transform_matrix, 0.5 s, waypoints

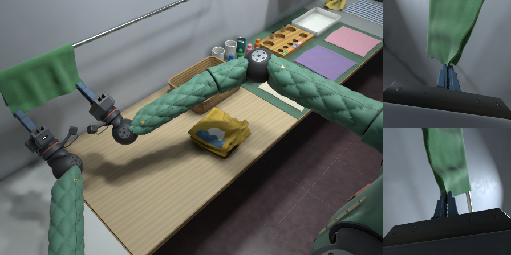R 988 267 355, 79 19 58, -59 0 81, 4. L 986 469 361, 80 12 58, 59 0 -81, 3. Base. Camera 144 620 1027, 48 -51 -71, -71 -70 2
right matrix: -0.151 -0.588 0.795 0.988 0.983 -0.002 0.185 0.267 -0.108 0.809 0.578 0.355; gripper: 0.004
left matrix: 0.097 0.585 0.805 0.986 -0.993 -0.001 0.121 0.469 0.072 -0.811 0.581 0.361; gripper: 0.003
base: 0.000 0.000 0.000

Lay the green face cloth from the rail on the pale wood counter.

right matrix: -0.298 -0.039 0.954 0.828 0.954 0.001 0.299 0.224 -0.013 0.999 0.037 0.365; gripper: 0.007
left matrix: 0.153 0.037 0.988 0.827 -0.988 -0.005 0.153 0.433 0.011 -0.999 0.036 0.365; gripper: 0.000
